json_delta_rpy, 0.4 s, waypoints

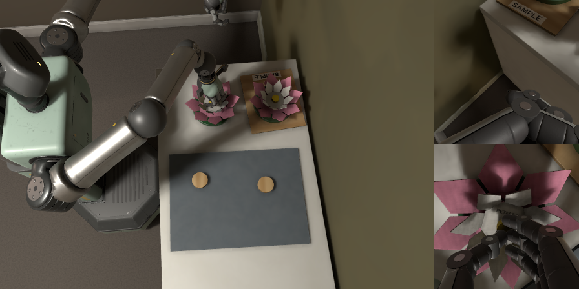R 544 133 82, 8 -7 -99, 72 -69 11, 0, tips 0 -8 144, 23 4 146, 0 7 147, -23 3 146. L 638 463 110, 50 -41 -76, -73 -67 -13, 0, tips 0 8 133, 23 39 43, 0 15 56, -23 40 39. Base. Camera 518 -446 1291, 2 31 -95, 100 -9 0

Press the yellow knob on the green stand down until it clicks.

{"right": {"position": {"x": 0.2, "y": -0.2, "z": -12.3}, "rotation": {"roll": -0.1, "pitch": 0.1, "yaw": 0.1}, "thumb": {"thumb_x": 0.0, "thumb_y": 29.2, "thumb_z": -19.2}, "index": {"index_x": 0.0, "index_y": -14.4, "index_z": -8.1}, "middle": {"middle_x": 0.0, "middle_y": -19.8, "middle_z": -10.1}, "ring": {"ring_x": 0.0, "ring_y": -14.4, "ring_z": -8.2}}, "left": {"position": {"x": 0.5, "y": 0.1, "z": -0.8}, "rotation": {"roll": -0.1, "pitch": 0.1, "yaw": 0.0}, "thumb": {"thumb_x": 0.0, "thumb_y": -4.6, "thumb_z": -0.9}, "index": {"index_x": 0.0, "index_y": -27.8, "index_z": -21.5}, "middle": {"middle_x": 0.0, "middle_y": -16.9, "middle_z": -31.5}, "ring": {"ring_x": 0.0, "ring_y": -34.7, "ring_z": -19.9}}}
